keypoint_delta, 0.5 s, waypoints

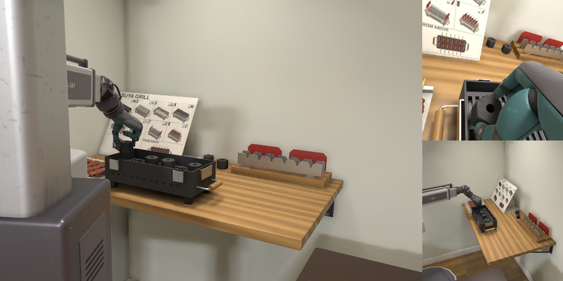R -273 289 1309, -15 96 24, 84 0 54, 16, tips 16 20 122, 16 70 123, 7 33 70, -8 29 64, -17 31 57. Base. Camera 427, 1 20 98, 100 -3 0

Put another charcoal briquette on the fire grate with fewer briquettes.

R507529503506499504480500488t502517496i501484497m500500500r499500499l501500501 B500500500
